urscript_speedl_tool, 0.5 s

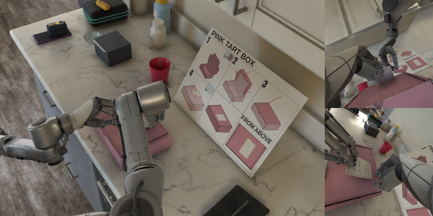R -26 867 805, 0 100 0, 6 0 100, 12, tips 16 36 134, 25 64 135, 6 65 135, -11 65 131. L -127 856 805, 85 48 23, -42 86 -29, 0, tips 17 -42 135, 25 -54 136, 7 -55 136, -12 -51 132. Base. Camera 976, 0 71 70, 100 0 0

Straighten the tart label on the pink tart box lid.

speedl(in_tool([0.059, 0.063, 0.022, 0.00, 0.00, 0.00]), a=5) # right
rq_move(224) # right
set_thumb([0.000, 0.000, 0.000]) # right
set_index([0.000, 0.000, 0.000]) # right
set_middle([0.002, 0.000, 0.000]) # right
set_ring([0.000, 0.000, 0.000]) # right
speedl(in_tool([-0.004, 0.040, 0.011, 0.00, 0.00, 0.00]), a=5) # left
rq_move(255) # left
set_thumb([0.000, 0.000, 0.000]) # left
set_index([0.000, 0.000, 0.000]) # left
set_middle([0.000, 0.000, 0.000]) # left
set_ring([0.000, 0.000, 0.000]) # left
set_base([0.000, 0.000, 0.000])
